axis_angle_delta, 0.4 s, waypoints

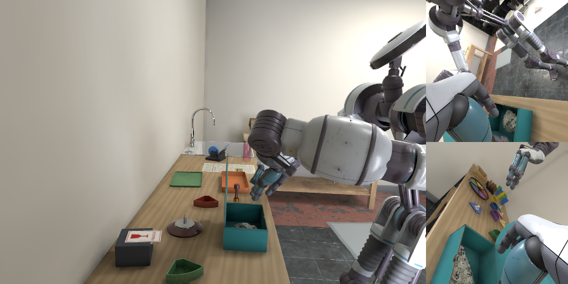R 600 66 178, 39 4 -92, 38 90 20, 46, tips 22 12 154, 21 104 155, 9 54 93. L 635 351 274, 31 -35 -88, 75 67 0, 24, tips 21 -27 153, 22 -89 155, 9 -54 93. Base. Camera 829 1202 598, -5 -98 -20, -100 4 3

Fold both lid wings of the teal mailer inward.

right position: 1.0 -2.3 2.0; rotation: -0.20 -0.48 0.86 15.1; gripper: 2.8; thumb: 0.0 1.5 0.0; index: 0.0 -1.0 0.0; middle: 0.0 0.0 0.0
left position: 2.0 -3.4 -0.2; rotation: -0.20 -0.65 0.73 0.1; gripper: 2.4; thumb: 0.0 0.0 0.0; index: 0.0 0.0 0.0; middle: 0.0 0.0 -0.1
base: 0.0 0.0 0.0
